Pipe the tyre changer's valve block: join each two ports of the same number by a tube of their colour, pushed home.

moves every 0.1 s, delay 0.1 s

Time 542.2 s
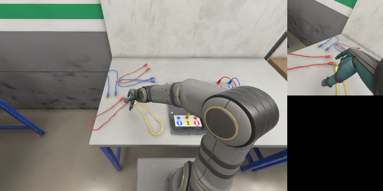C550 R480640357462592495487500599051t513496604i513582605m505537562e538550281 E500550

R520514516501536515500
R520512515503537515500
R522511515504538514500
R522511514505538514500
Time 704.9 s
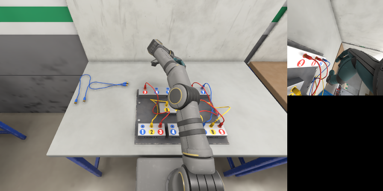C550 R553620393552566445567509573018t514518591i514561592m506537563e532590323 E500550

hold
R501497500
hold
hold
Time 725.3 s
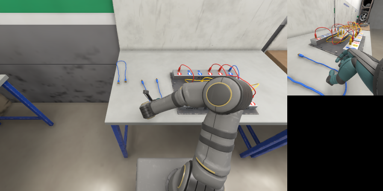C550 R523652369489570571599500516018t514518590i514560591m506537562e549564304 E500550

hold
hold
hold
B501500500
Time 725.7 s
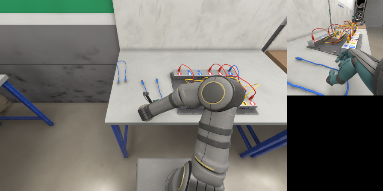C550 R523653369491566574599500511018t514518590i514560591m506537562e548566306 E500550

B508500500
R501500500 B522499500
B538499500
B551499500
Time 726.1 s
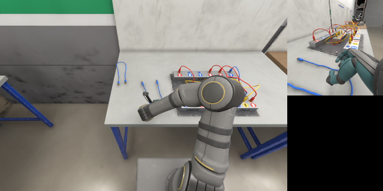C550 R523653370491566574599500511018t514518590i514560591m506537562e548566306 E500550

B559499501
B562498501
B559498500
B551499500
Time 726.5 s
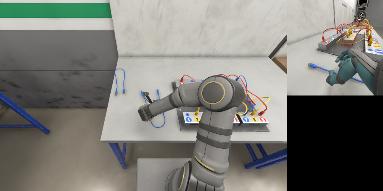C550 R523653369491567574599500511018t514518590i514560591m506537562e548566306 E500550

B539499500
B524499500
hold
hold
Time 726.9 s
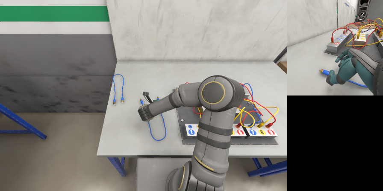C550 R523653369491567574599500511018t514518590i514560591m506537562e548566305 E500550

hold
hold
hold
hold
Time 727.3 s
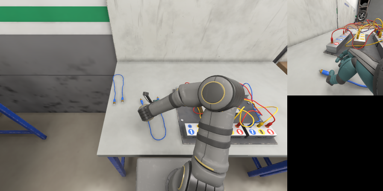C550 R523653369491566574599500511018t514518590i514560591m506537562e548566306 E500550

hold
R500507508
R499514515500501500500
R499522521
R499525522499502500500
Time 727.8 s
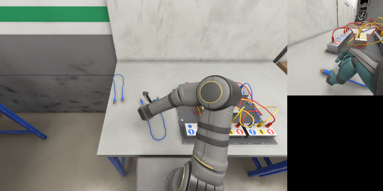C550 R523655372492566574599500511018t514518590i514560591m506537562e548568308 E500550

R500525516
R500522510
R500515504
hold
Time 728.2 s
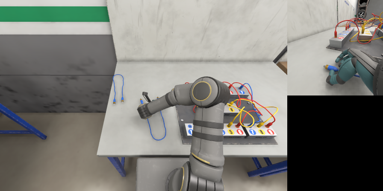C550 R523663377493567574600500509018t514518590i514560591m506537562e547575314 E500550

hold
Rt500503500i500498500
Rt500505500i500495500
hold
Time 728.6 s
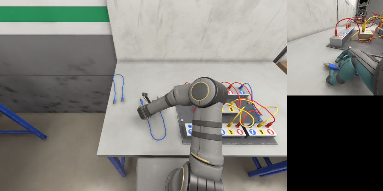C550 R522664377493567574600500510017t514519590i514560591m506537562e546576315 E500550

Ri500496500
Rt500502500i501496500
Rt500502500i501496500
Rt500502500i501496500
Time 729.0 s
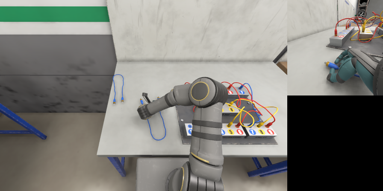C550 R522664377493567574600500510010t515523590i515554591m506537562e546576315 E500550

Rt500503500i500496500
Rt500503500i500496501
Rt500504500i500496501
Rt499499500i500495500
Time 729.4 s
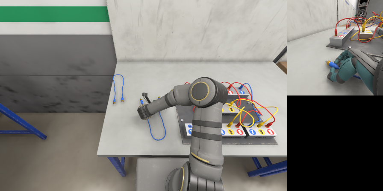C550 R522664377493567574600500510005t515525591i515550592m506537562e546576315 E500550

Rt500504498i501496498m500500499
Rt501509496i502492495m500500497
Rt501512495i502491494
R501498501t501507497i501494497m500500497
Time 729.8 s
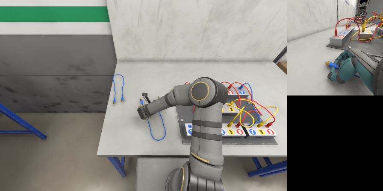C550 R522664377493567574600500510004t515526590i516548591m506537561e546576315 E500550

R501490501t500506498
R501479501i500495498m500500497
R500467500i501495498
R500462500m500500497
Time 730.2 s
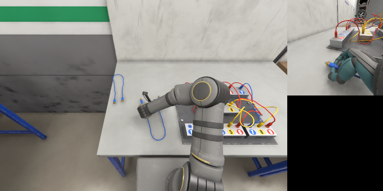C550 R522660377493567574600500510004t514526591i515548592m506538559e547573313 E500550

R500469500e504481483
hold
Rm500500498
hold
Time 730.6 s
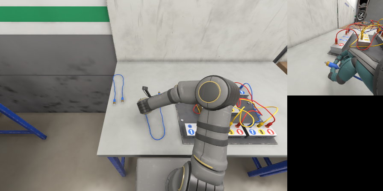C550 R522652377493567574600500510004t514526591i516548592m506538557e547568309 E500550

R500499500
Rm500500498
hold
hold
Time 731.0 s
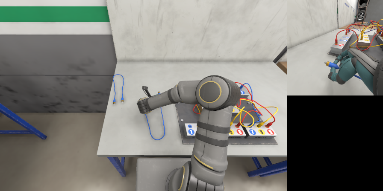C550 R522652377493567574600500510004t514526590i516548592m506538555e548568309 E500550

R503484501498499500500i500494497m500500498
R507468502494497499500
R514448505486494498500
R520437507477491496500e510465449
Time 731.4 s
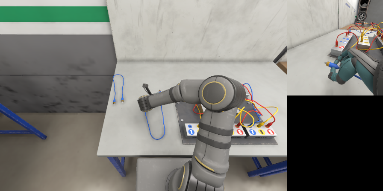C550 R524645377492571570599500512004t514526590i515548592m506538553e549563303 E500550

R523433509471488495500e511471452
R525434509467486494500e512482465
R527439511466485492500
R531446512465485491500t501507497i501494497
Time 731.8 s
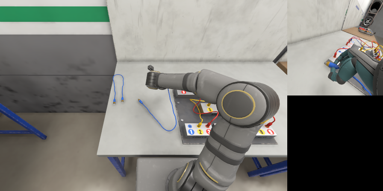C550 R530628379490588547598500522004t514526590i515548592m506538553e551556292 E500550

R536455513465485490500t501508497i501493496
R541463514465485489500t502510496i502492495
R546473514466485488500i502491495
R548481515466485486500t502511495i502490494
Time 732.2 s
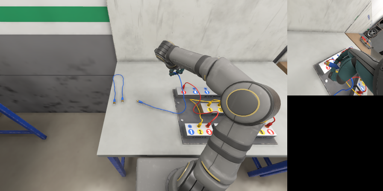C550 R541614382495599511593500537003t514527590i516548592m506538553e555558294 E500550

R551489515467485484500t502512494i502489493
R552496516467486483500
R554502516468486482500t502512495
R555509516469486481500
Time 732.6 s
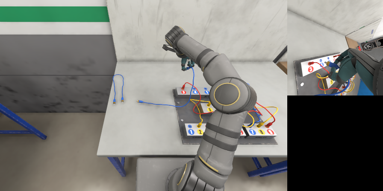C550 R557610385512597477586502550003t514527590i515547591m506538553e555567305 E500550

R554520515470486480500
R550533513471486479500
R538549511473487479500
R526562508477489481500
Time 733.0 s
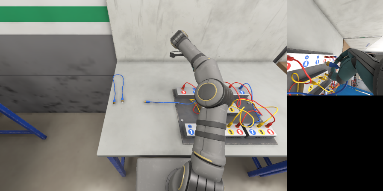C550 R576618389538577449578503563003t514527590i515548591m506538553e551582318 E500550

R514565505485492487500
R508561502t502510496i502490495
R504550501497498497500t501506498i501493497
R503540500t501507497i501492496
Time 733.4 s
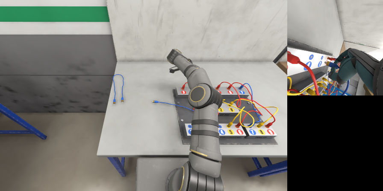C550 R580635390550565442574503567003t514527590i515548592m506538553e551589321 E500550

R501526500t501506497i501493496
Rt501505498i501494497
hold
Rt501506498
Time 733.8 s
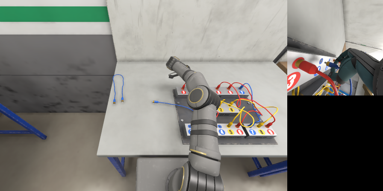C550 R580643390550564442574503567004t514527590i515548592m506538553e551594323 E500550

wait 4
R501499499
hold
hold
hold
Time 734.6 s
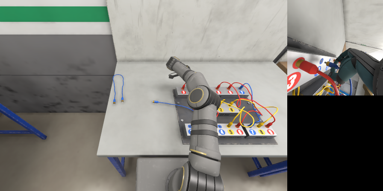C550 R580643390550564442574503567004t514527590i515548592m506538553e551593322 E500550

R500501500
R499502500
R499504500
R499505500
R500505500
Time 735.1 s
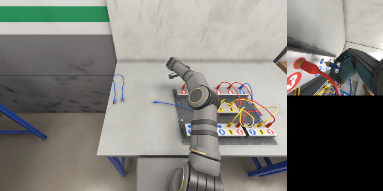C550 R580644390550564442574503567004t514527590i515548592m506538553e551594323 E500550

R500505500
R500504499
R500504499
R500504499
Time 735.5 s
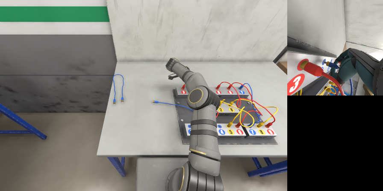C550 R580645390550564442574503567004t514527590i515548592m506538553e551594323 E500550

R500504499
R500504500
Rt501507497i501493496
Rt502508497i502492495
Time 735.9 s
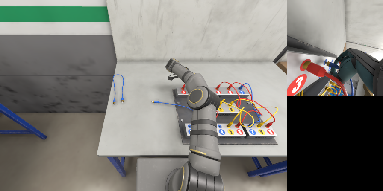C550 R580646390550564442574503567004t514527590i515548592m506538553e551595323 E500550

Rt502509497i502491495
Rt502510496i502490494
Rt502511495i502489493
Rt502512495i502488493
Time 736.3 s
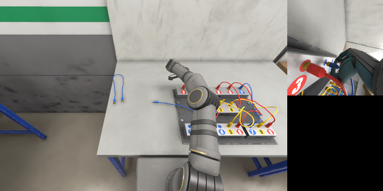C550 R580646390550564442574503567003t514527590i516548592m506538553e551595323 E500550

Rt502513494
R500503499t504518491i504483489
R500504498i504483488
R499506498
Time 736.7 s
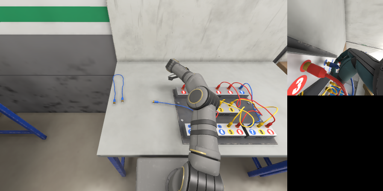C550 R580646390550564442574503567002t513528590i515548591m506538553e551595323 E500550

R498508498
hold
hold
hold
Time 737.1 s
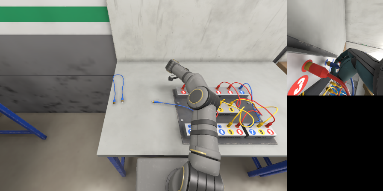C550 R580647390550565442574502567002t514528589i515548592m506538553e551595323 E500550

R498507499499499501500t504520488i505479484
R497508499t505525483i507475478
R497509499t505526482i507475477
R496511499t505526483
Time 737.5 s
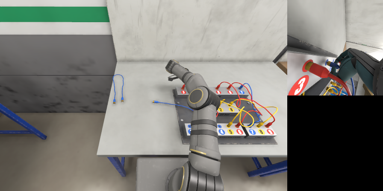C550 R580647390550565443574502567002t514529589i515548592m506538553e551595323 E500550

Rt506526482
Rt506525482
Rt506525482i507473477
hold
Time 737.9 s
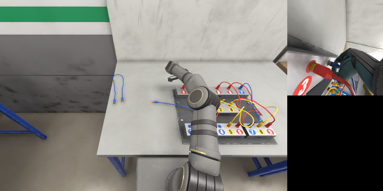C550 R580649390550565443574502567001t513530589i515549592m506538553e552595323 E500550

hold
R499502500
R500499500500500500500
Rt504518490i505480485m500500502
Rt502502498i501497496m500500505
Rt500490502i499510499m500498507
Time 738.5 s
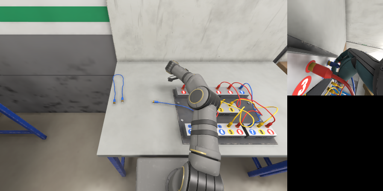C550 R580648390550565443574502567001t514530589i515549592m506538554e552595323 E500550

Rt500488501i499512500m500499508
Rt499486502i498513500m499500508
Rt500493501i499506501m499501507
Rt500498500i500501500
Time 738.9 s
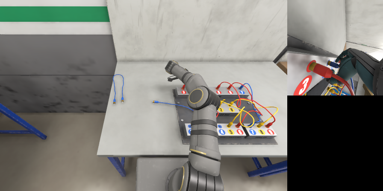C550 R579648390550565443574502567018t514518591i514561591m505536561e552595323 E500550

R501500499m500501505
R500498501
R499495503t500501500m500502504
R496486506
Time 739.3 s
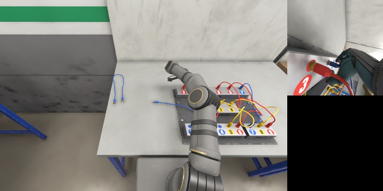C550 R579648390551565443574502567019t514517590i514561591m505536564e552594323 E500550

R494475508m500502501
R493459508
R494447506m500499497
R496439504
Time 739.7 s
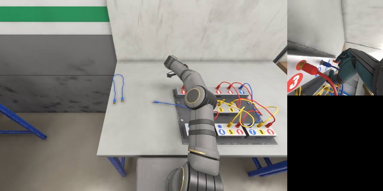C550 R577640392550565443574502567019t514518591i514561591m505538566e549594323 E500550

R498437502m500499497
R499441502
R499450501
R500466500
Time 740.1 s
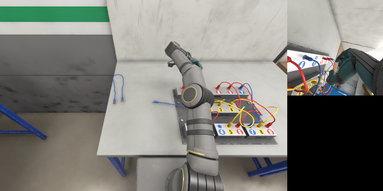C550 R576621393550565443574502567018t514518591i514561591m505537562e545591323 E500550

R500481500
hold
hold
hold
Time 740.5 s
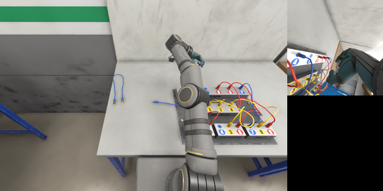C550 R576615393550565443574502567018t514518591i514561591m505537562e541591323 E500550

hold
R485499503503498503500
R469499506507495507500
R448498511513492513500
R436497513518489518500
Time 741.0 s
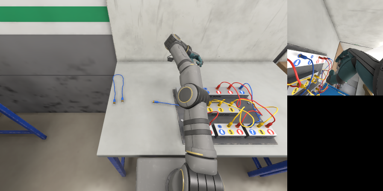C550 R573615394550567445573502569018t514518591i514561591m505537562e541590323 E500550

R429498515521488523500
R427500515522486526500
R429504514522486528500
R432508513522485530500e523479485
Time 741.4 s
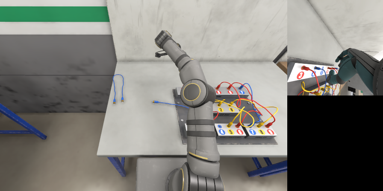C550 R553615399540585466563502577018t514518591i514561591m505537562e542581319 E500550

R435513513521486531500
R438518512519485532500
R441523513518485533500
R444528512517485534500
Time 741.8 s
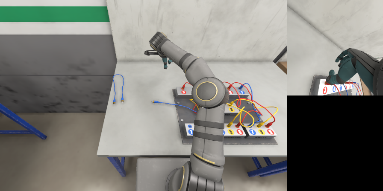C550 R529620405511599494548501588018t514518591i514561591m505537562e551575314 E500550

R446534513516485535500
R447539512514486535500
R447545513512486535500
R448549513511486535500
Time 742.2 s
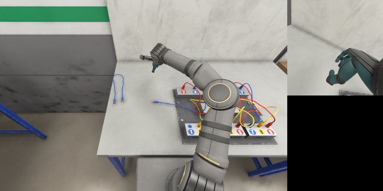C550 R513629409480598508536500593018t514518591i514561591m505537562e557578313 E500550

R450551513509487533500
R453549512508488529500
R459543510506490524500
R466536509504493518500
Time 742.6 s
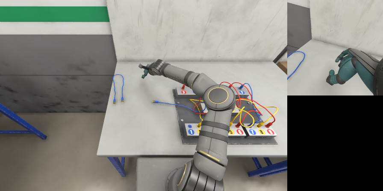C550 R496643413447584512522500598018t514518591i514561591m505537562e561589318 E500550

R478525506502496512500
R488514504
R496506502501499503500
hold
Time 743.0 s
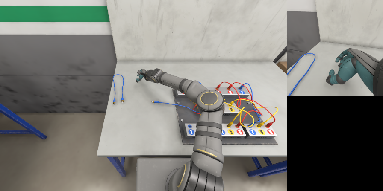C550 R487652415433574511516500599018t514518591i514561591m505537562e559599322 E500550

hold
hold
hold
B495495500
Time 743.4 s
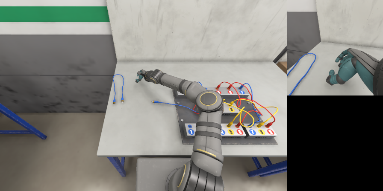C550 R486652416433573511516500599018t514518591i514561591m505537562e559600322 E500550

B486487500
B475476500
B467468499
B460461499
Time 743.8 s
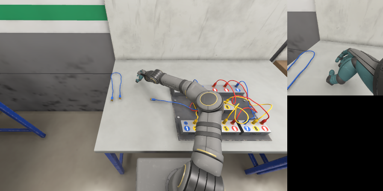C550 R487653415433573511516500599018t514518591i514561591m505537562e558600323 E500550

B455457499
B452454500
B453454500
B456457499
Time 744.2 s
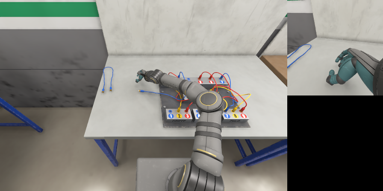C550 R486652416433573511516500599018t514518591i514561591m505537562e557600325 E500550

B461462499
B468469499
R499500500 B477478500
B487488500
